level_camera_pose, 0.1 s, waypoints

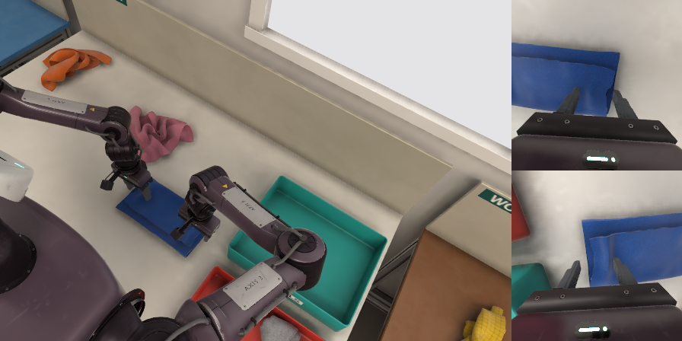R -54 1014 439, -7 100 4, -84 -8 54, 62. L -245 1012 562, 7 100 -5, -84 9 54, 62. Base. Camera 1872, 10 83 55, 99 -12 0
R487753360493600504416492554062 L439753390507600495416509554062 B500500500

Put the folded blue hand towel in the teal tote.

R488750359486599509417483554062 L437749391514599491417517554062
